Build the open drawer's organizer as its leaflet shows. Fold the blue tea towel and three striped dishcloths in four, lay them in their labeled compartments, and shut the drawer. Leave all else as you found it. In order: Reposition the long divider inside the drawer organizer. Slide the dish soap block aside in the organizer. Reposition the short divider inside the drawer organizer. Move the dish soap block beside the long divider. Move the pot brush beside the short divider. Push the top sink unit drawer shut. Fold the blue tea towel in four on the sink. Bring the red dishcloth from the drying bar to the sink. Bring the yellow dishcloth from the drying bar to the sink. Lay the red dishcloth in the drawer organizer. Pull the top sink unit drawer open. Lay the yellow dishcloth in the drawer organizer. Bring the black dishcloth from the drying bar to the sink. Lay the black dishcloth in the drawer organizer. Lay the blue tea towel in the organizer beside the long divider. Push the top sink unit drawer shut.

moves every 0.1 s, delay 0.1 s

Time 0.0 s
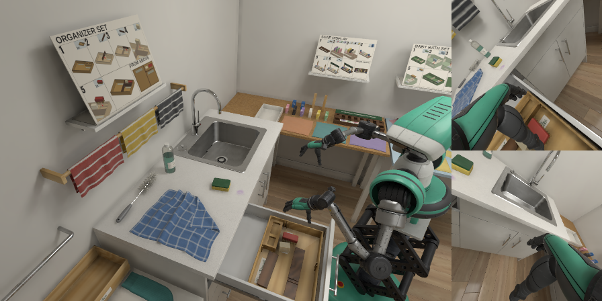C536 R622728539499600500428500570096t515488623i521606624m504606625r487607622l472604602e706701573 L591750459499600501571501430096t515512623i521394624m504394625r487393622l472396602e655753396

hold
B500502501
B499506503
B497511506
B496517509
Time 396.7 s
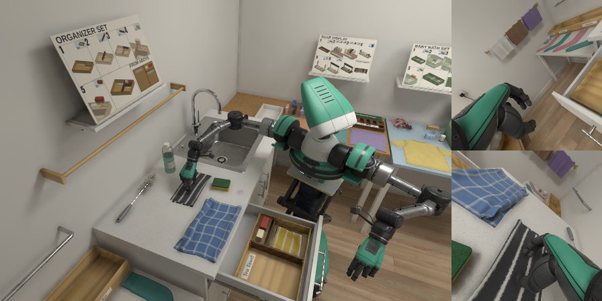C536 R456750507500600500462500408044t515517624i524576626m507577626r490540566l479540559e516698595 L612719371488598487568518571029t515475624i524431625m506430625r490460566l479461560e710695430

hold
R500500500
R500502500
R501503500
R501504500
R500504500
R500505500
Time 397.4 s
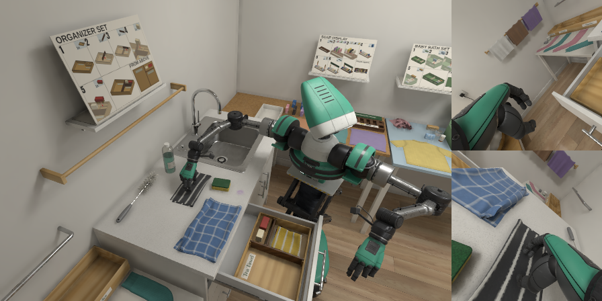C536 R456751507500600500462500408044t515517624i524576626m506576625r490540566l479540559e516698595 L613719371488598487568518571029t515475624i524431625m506430625r490460566l479461560e710695430

hold
Ri500501499
hold
Rt501501500
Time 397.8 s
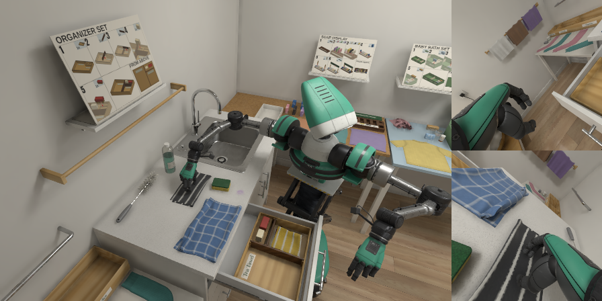C536 R456751507500600500462499408044t514517624i524576625m506576625r490540566l479540559e516698595 L613719371488598487568518571029t515475624i524431625m506430625r490460566l479461560e710695430

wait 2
Rt501502500i500501501m499500500
Rt501508499i500498500m500497499r500501499
Rt501515498i499494500m500494499r500500497l500500498
Rt501518497i499492499m500492498
Rt501514497i499492499m500492499r500500497l501500497
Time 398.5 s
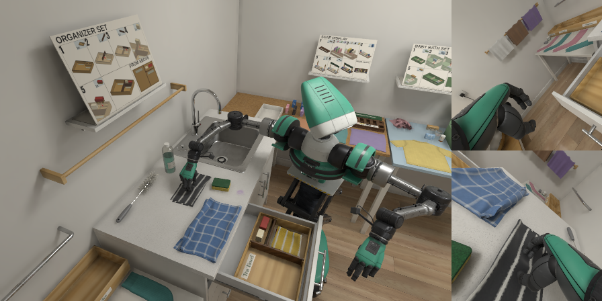C536 R456751507500600500462500408027t515530623i523573625m506570624r490540564l478540557e516698595 L613719371488598487568518571029t515475624i524431625m506430625r490460566l479461560e710695430

Ri500493499m500494499r500500497
Ri500495500m500496500l501501498
R500504502t500499501r500500497l500500498
Rt499497502i500499501m500500501l500500498
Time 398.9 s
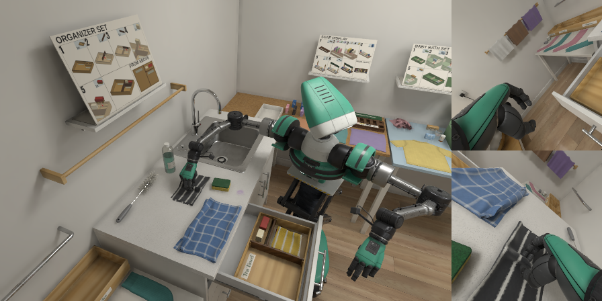C536 R456751507500600499462499408014t516536621i523566624m506564623r490540561l479540555e516698595 L613719371488598487568518571029t515475624i524431625m506430625r490460566l479461560e710695430

R500505501t499495502i500500501r500501497l500500498
Rm500501501r500501499
Rt500495501i501502500m500502501r500500502l500500502
R500505502t499494502i501501501m500502501r500500508l500499507
Rt499494502m500502501
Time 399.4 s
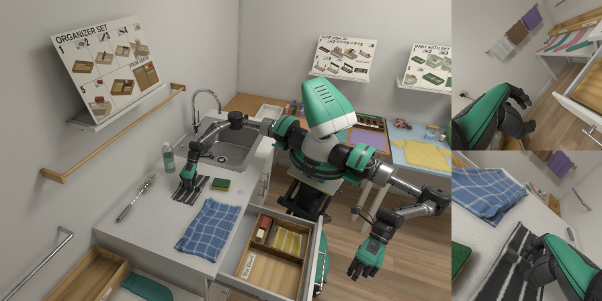C536 R456751507500600499462499408018t515532623i523566625m506565624r490540559l478540553e516698595 L613719371488598487568518571029t515475624i524431625m506430625r490460566l479461560e710695430

Rt500496501
Rt500505500i500499500m500497500r500501500l501500500
R501505501t501512497i500496498m500494498r500500497l501500497
Rt501516495i499493498m500492497
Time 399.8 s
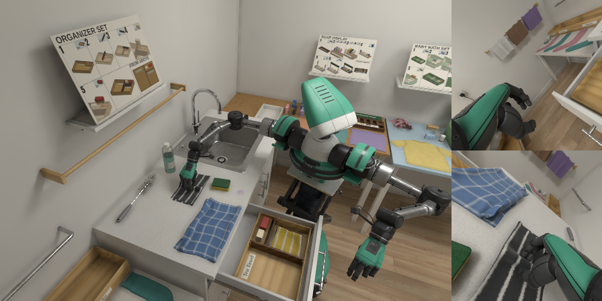C536 R456751507500600499461499408021t515530624i523566625m506565625r490541566l479539559e516698595 L613719371488598487568518571029t515475624i524431625m506430625r490460566l479461560e710695430

Rt501513496m500494498r500500497
Rr500500497l501500498
Ri500497500l501501498
R500504501t501508497i500496499m500495498r500500497l500501498
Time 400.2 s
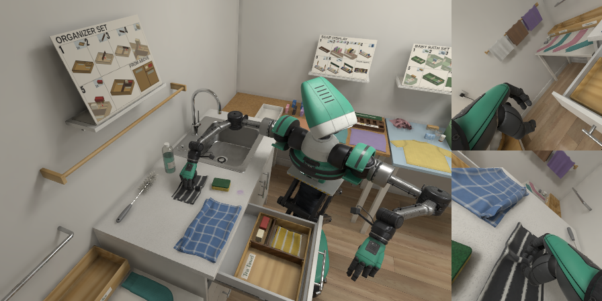C536 R456751507500600500462499408006t516540622i523561624m506561623r490540561l479539556e516698595 L613719371488598487568518571029t515475624i524431625m506430625r490460566l479461560e710695430

Rl500500498
R500505501t501508497i499496499r500501497l500500498
Rm499495499l500501498
Rr500501498l500501498
Rr499501498
Rt501509497i500496499l500501499
